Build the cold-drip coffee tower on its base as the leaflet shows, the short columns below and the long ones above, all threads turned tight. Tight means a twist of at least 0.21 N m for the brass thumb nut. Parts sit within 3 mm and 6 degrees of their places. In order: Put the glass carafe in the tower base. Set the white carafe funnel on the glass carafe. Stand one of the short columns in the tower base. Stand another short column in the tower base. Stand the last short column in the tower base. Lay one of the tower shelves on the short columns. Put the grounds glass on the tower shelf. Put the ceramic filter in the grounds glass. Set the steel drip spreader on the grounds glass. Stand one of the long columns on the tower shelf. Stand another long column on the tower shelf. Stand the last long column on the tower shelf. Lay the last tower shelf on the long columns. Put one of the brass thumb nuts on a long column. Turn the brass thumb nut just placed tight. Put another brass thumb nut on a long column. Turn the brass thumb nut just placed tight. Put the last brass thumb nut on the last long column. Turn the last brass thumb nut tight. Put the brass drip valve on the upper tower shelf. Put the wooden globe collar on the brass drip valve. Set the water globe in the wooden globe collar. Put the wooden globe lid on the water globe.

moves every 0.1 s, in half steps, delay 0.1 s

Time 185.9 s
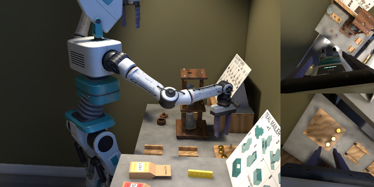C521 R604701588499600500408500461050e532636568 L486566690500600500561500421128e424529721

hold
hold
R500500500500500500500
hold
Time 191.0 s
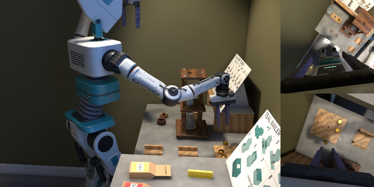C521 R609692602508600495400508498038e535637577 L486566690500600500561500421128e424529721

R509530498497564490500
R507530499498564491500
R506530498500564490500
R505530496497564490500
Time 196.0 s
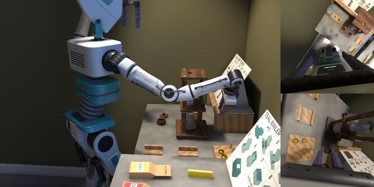C521 R602662592496580559510441580027e533629564 L486566690500600500561500421128e424529721

R481422495540530515500e471500457
R473416501537526514500e463508460
R458412515528520519500e462508461
R445414531521514524500e467500462
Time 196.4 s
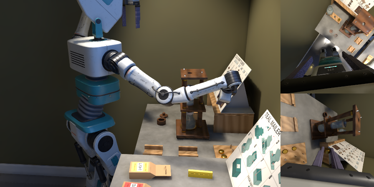C521 R597644592504561579532424557027e525630555 L486566690500600500561500421128e424529721

R446432538520508535500e474492470
R451452538521508542500e481490476
R458468541522508547500e482494481
R461472541520508548500e478498482
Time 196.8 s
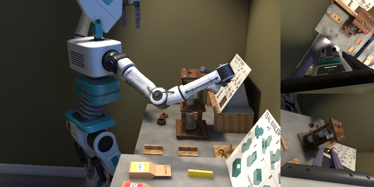C521 R585631600496549587556429543027e520628549 L486566690500600500561500421128e424529721

R461474544519510546500e478508485
R461476544520510545500e474524493
R461478544522510547500e477536503
R463476544522510547500
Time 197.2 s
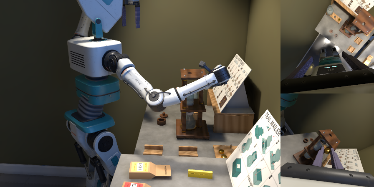C521 R577625609488532594581448528027e515633547 L486566690500600500561500421128e424529721

R465476543519510546500
R465476543519510546500
R465478543520510545500e466552514
R465478543521508542500e464552516
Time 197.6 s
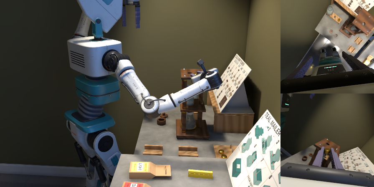C521 R569620619488514598596477515027e508642549 L486566690500600500561500421128e424529721

R463480544516506536500e461542513
R463486544512506529500e463532508
R472504532507504515500
R482518519
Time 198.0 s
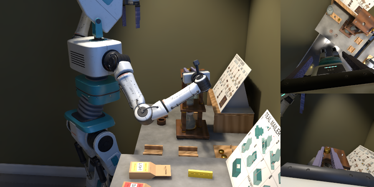C521 R561617629491500600600500509027e500650551 L486566690500600500561500421128e424529720

R492516509
hold
hold
hold
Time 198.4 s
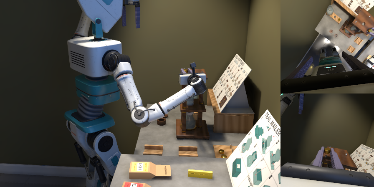C521 R560619630491500600600500509027e499651552 L486566690500600500561500421128e424529721

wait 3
R500502500
R502504499498500501500
R500508497497500502500
R499508498
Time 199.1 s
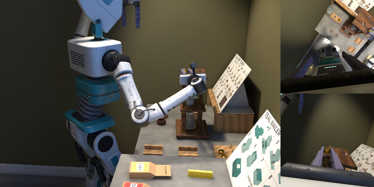C521 R560620630491501600600501509027e499651551 L486566690500600500561500421128e424529721

R498508501
R498510501
R500510500
R502510499
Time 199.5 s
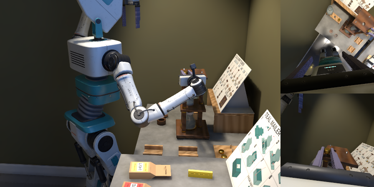C521 R560622630491501600600501509027e498652552 L486566690500600500561500421128e424529721

R500506500
R500502500
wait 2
R502502499500500500519
hold
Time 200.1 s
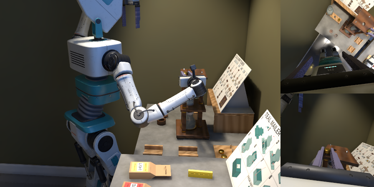C521 R560623630491501600600501509027e498652552 L486566690500600500561500421128e424529721

hold
hold
hold
hold
R498470501
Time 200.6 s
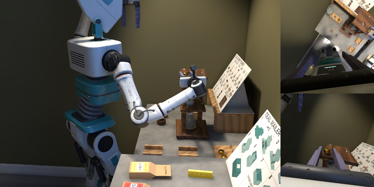C521 R560623630491501600600501509046e498652552 L486566690500600500561500421128e424529721

R498444501499498498504
R497440505494494492500
R496452511489488486500
R493476511480476475500
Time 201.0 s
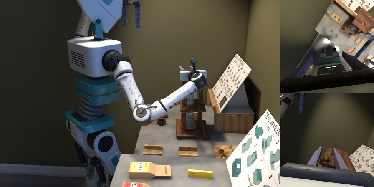C521 R559613631488505599599498512050e505645549 L486566690500600500561500421128e424529721

R491496505472466464500
R492506499468462459500
R493508498466462460500
R494508499466464460500
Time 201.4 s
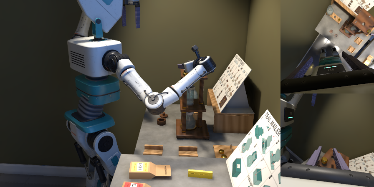C521 R558612632468531590589478539050e520625547 L486566690500600500561500421128e424529720

R496508498468464459500
R498506494470466462500
R499506493473470465500e497326500
R501506494472470464500
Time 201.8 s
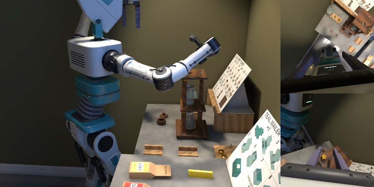C521 R557613630460561569567468567050e523589545 L486566690500600500561500421128e424529720

R502510499469466464500
R505506496468464459500
R505506493468464459500
R505502493468464459500
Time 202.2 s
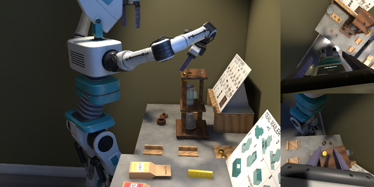C521 R557615630467585541537471588050e524568554 L486566690500600500561500421128e424529721

R508502494466464460500
R509502495467464462500
R508500497472468464500
R508498497478474472500
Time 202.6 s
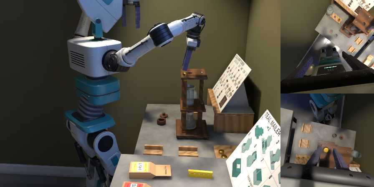C521 R559615629487598512504489599050e522556562 L486566690500600500561500421128e424529721

R507496499484480480500
R504498502490488487500
hold
hold
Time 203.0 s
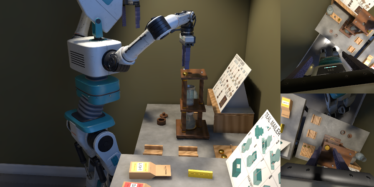C521 R560615629500600500491500600050e521552565 L486566690500600500561500421128e424529721

R500500500500500500500
hold
hold
hold
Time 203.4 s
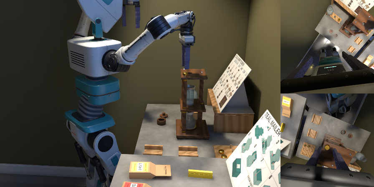C521 R560615629500600500491500600050e521552565 L486566690500600500561500421128e424529721

hold
R500522500
R500544500
R502550499
